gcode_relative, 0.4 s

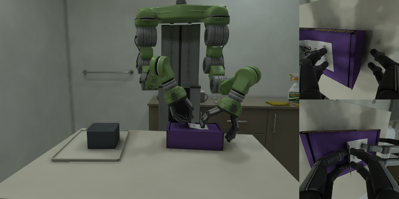R 487 33 103, 0 46 -89, -1 89 46, 0, tips 18 -7 146, 18 7 146, -18 8 146, -18 -6 145. L 489 151 58, 1 -44 -90, 0 90 -44, 100, tips 19 57 147, 18 -59 146, -18 -60 146, -18 57 147. Base. Camera 1388 -6 341, -98 -13 -17, -13 99 0

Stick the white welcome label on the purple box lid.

T1 G91 G1 X0.4 Y-0.3 Z-0.7 A0.0 B0.0 C0.0 S22.0
T1 M100 (thumb) 0.0 -15.8 0.4
T1 M100 (index) 0.0 13.3 0.3
T1 M100 (middle) 0.0 13.5 0.3
T1 M100 (ring) 0.0 -16.1 1.0
T2 G91 G1 X0.0 Y0.0 Z0.0 A0.0 B0.0 C0.0 S85.4
T2 M100 (index) 0.0 0.9 0.0
T2 M100 (middle) 0.0 2.3 0.1
